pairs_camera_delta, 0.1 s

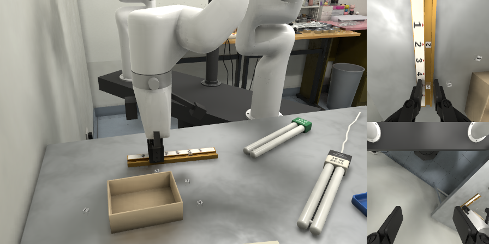R -122 -362 848, 0 89 46, 78 29 -56, 89. L -60 57 647, 0 89 46, 18 45 -87, 22. Camera 1207, 0 -89 -46

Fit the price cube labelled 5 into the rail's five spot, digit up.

L: position x=+0 y=-26 z=-14 rotation rx=-0.1 ry=-0.1 rz=+0.1 grip=+1
